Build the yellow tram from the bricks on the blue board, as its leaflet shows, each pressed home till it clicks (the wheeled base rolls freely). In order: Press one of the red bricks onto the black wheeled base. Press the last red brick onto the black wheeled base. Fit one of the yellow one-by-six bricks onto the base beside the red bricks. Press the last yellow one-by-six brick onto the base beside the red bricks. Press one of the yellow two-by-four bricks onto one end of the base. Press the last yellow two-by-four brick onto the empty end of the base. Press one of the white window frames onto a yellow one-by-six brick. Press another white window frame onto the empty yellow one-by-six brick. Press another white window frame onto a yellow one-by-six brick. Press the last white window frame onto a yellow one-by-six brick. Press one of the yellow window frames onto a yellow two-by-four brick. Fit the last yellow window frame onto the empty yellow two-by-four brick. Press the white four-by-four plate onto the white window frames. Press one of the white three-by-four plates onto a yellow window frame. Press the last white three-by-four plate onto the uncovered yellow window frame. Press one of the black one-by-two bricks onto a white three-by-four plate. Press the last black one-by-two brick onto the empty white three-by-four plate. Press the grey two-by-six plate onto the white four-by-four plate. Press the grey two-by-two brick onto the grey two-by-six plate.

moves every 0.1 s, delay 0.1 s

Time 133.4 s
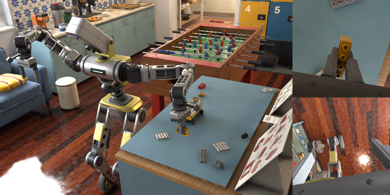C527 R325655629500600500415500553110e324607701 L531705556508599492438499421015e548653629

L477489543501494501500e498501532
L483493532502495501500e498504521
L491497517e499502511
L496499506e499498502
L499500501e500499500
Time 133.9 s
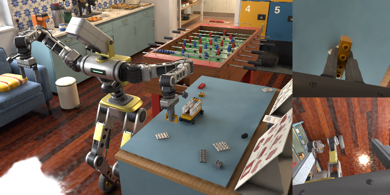C527 R325655630500600500415500553110e324607701 L521700576508599494446500416015e547653644

hold
B499500500
B493500500
B481500500
B467500499
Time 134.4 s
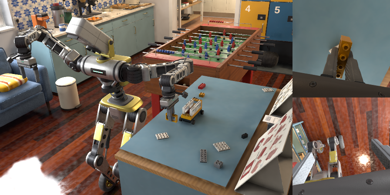C527 R325656630500600500415500553110e324607702 L521700577508600495446500416015e547653645

B455500499
B446500499
B443500499
B444500499
B450500499
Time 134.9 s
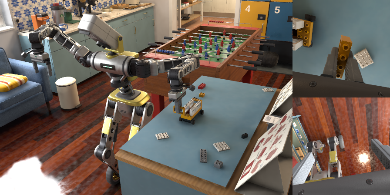C527 R339655652500600500415500553110e338607724 L534700598508600495446500416015e561653666

B460500499
B474500499
B489500500
hold
hold
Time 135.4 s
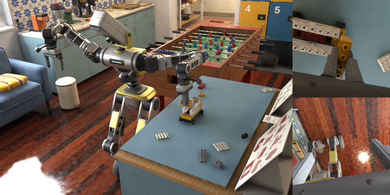C527 R349655669500600500416500554110e348607740 L544700615508600494446499416015e571653682

hold
hold
hold
hold
hold
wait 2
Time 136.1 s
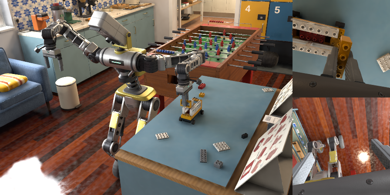C527 R349655668500600500416500554110e348607740 L544700614508600495446500416015e570653681

hold
hold
L500500499
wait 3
L500513501
L501527501
L502530501
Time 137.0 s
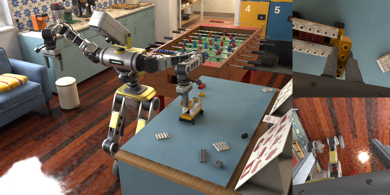C527 R348655668500600500416500554110e348607740 L544702614508600495446500416015e570653681

L501526501500500500500e500504501
L501516502
L501507501
L501503501
L500503500
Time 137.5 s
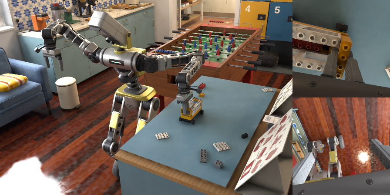C527 R349655668500600500416500554110e348607740 L544713615508600495446500416015e570654683

L500503500
L500503500
L500505500
L500507500
L501510501
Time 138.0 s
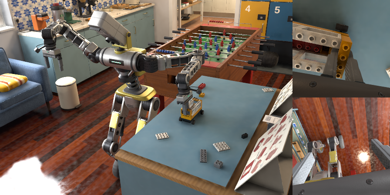C527 R348655668500600500416500554110e348607740 L544714614508599494446500416015e570654683

L501513501
hold
L501514501
hold
hold
